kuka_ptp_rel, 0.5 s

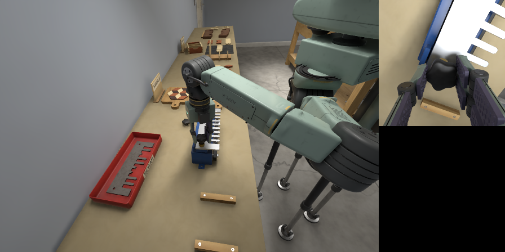R joints -53 103 71 120 69 99 25, 610 -66 135, 0 0 -100, -99 10 0, 36. Torso joints 618. Base. Camera 776 344 565, -22 -73 -65, -93 36 -8

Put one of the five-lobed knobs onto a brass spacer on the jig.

PTP_REL {A1 0.03, A2 0.31, A3 0.20, A4 -0.11, A5 -0.23, A6 -0.32, A7 57.31}
GRIP(0.2)
